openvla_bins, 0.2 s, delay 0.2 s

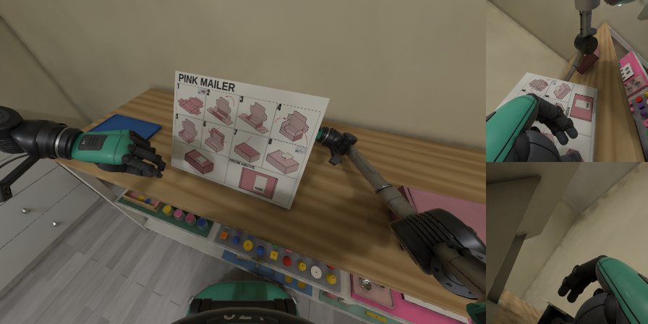R 137 -121 588, -85 2 53, -38 -71 -59, 27, tips 15 26 124, 24 68 125, 6 68 125, -10 40 66, -22 39 60. L -209 24 377, 42 43 80, -91 22 36, 15, tips 15 -32 124, 24 -61 125, 6 -62 125, -10 -40 66, -21 -39 60. Base. Head 0 41. Camera 441, 0 -66 -75

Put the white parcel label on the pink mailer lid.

116 124 131 128 128 128 44 128 129 128 128 126 128 128 126 128 128 127 129 129 128 128 128 128 128 128 128 128 38 128 128 128 128 128 128 128 128 128 128 128 128 128 128 128 128 128 128 128 128
